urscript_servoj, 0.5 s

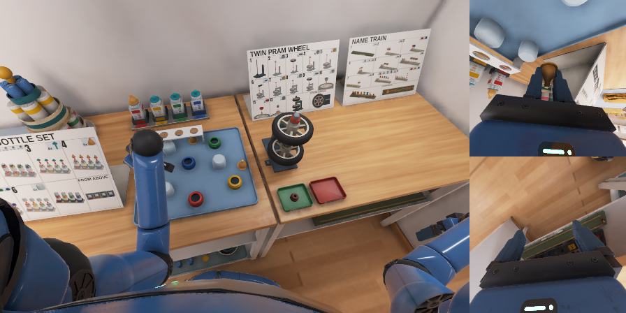R joints 56 27 78 0 -105 -56, 367 -642 772, 0 0 -100, 0 100 0, 94. L joints 10 6 126 -30 -108 41, 463 390 901, 23 52 -82, -91 41 0, 24. Torso joints 593. Base. Head 7 55. Camera 102 9 1509, 57 7 -82, 12 -99 0
servoj([0.9789, 0.4700, 1.3572, -0.0003, -1.8274, -0.9789]) # right
rq_move(0) # right
servoj([0.1744, 0.1023, 2.1972, -0.5194, -1.8831, 0.7101]) # left
rq_move(190) # left
set_torso([0.593])
set_base([0.000, 0.000, 0.0000])
set_head([0.1235, 0.9586])

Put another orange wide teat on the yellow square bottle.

servoj([0.1933, 0.3933, 1.8858, -0.4553, -1.8171, 0.6305]) # left
rq_move(195) # left
set_base([0.000, 0.000, -0.0003])
